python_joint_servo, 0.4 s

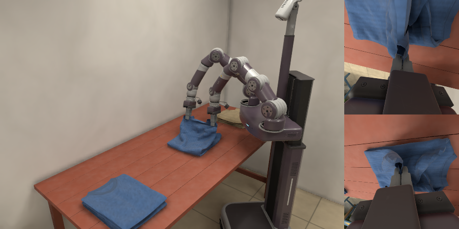R joints 18 38 7 107 33 27 -7, 471 -267 955, 16 20 -97, -63 -73 -26, 6. L joints -56 45 2 98 -10 42 20, 311 -142 955, 3 16 -99, -69 -71 -14, 7. Torso joints 758. Base. Camera 648 1474 1690, -3 -93 -38, -100 4 -2
right.servo_j([0.315, 0.663, 0.123, 1.863, 0.571, 0.464, -0.119])
right.gripper.move(0.006)
left.servo_j([-0.986, 0.789, 0.027, 1.709, -0.175, 0.736, 0.354])
left.gripper.move(0.007)
torso.move(0.758)
base.move(0.000, 0.000, 0.000)

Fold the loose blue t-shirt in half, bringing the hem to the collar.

right.servo_j([0.399, 0.681, 0.221, 1.852, 0.796, 0.411, -0.427])
right.gripper.move(0.007)
left.servo_j([-1.048, 0.871, 0.040, 1.644, -0.173, 0.713, 0.397])
left.gripper.move(0.005)
